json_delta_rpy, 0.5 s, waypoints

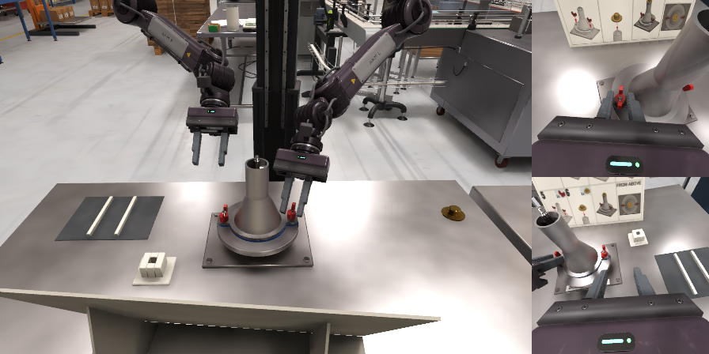R 447 -83 918, 76 6 -64, 8 -100 0, 47. L 519 111 858, 73 -13 -67, -17 -98 0, 24. Base. Camera 1079 142 1296, -83 -13 -54, -15 99 0

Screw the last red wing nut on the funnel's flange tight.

{"right": {"position": {"x": -0.2, "y": -0.3, "z": 0.2}}, "left": {"position": {"x": 2.1, "y": 1.0, "z": 17.4}}, "base": {"forward": 0.0, "left": -0.1, "turn_left": 0.0}}
